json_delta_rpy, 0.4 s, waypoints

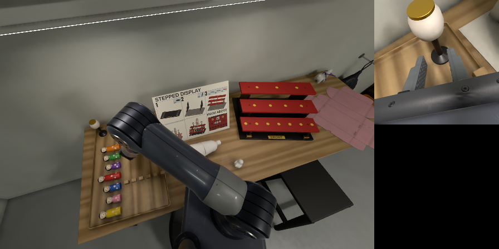R 431 457 81, 83 7 -56, 9 -100 1, 36. Base. Head 6 57. Camera 10 163 825, 54 6 -84, 10 -99 0

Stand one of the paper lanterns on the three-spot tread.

{"arm": {"position": {"x": 49.6, "y": 3.8, "z": -32.4}, "rotation": {"roll": 0.4, "pitch": 0.1, "yaw": -0.5}}}
